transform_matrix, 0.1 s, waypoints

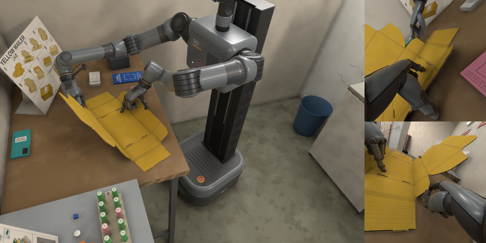R 629 -293 816, -8 25 -96, 37 91 20, 0, tips 36 77 95, 30 110 120, 6 40 64, -13 38 59. L 425 -140 814, 5 16 -99, -97 22 -1, 73, tips 17 13 122, 29 -108 123, 6 -44 75, -13 -40 67. Base. Camera 857 740 1743, -45 -53 -72, -80 60 5
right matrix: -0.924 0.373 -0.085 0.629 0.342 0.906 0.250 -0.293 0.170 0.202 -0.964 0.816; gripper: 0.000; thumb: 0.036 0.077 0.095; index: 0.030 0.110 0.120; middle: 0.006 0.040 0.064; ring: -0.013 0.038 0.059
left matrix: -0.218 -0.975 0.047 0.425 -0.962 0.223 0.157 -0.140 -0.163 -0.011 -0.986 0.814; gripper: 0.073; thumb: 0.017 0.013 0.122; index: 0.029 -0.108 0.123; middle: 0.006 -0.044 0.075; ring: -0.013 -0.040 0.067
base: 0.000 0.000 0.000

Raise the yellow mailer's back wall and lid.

right matrix: -0.930 0.352 -0.102 0.627 0.318 0.913 0.254 -0.299 0.183 0.204 -0.962 0.814; thumb: 0.035 0.077 0.094; index: 0.030 0.110 0.121; middle: 0.006 0.040 0.065
left matrix: -0.198 -0.980 -0.010 0.423 -0.965 0.193 0.179 -0.139 -0.173 0.045 -0.984 0.802; gripper: 0.058; index: 0.028 -0.102 0.124
base: 0.000 0.000 0.016
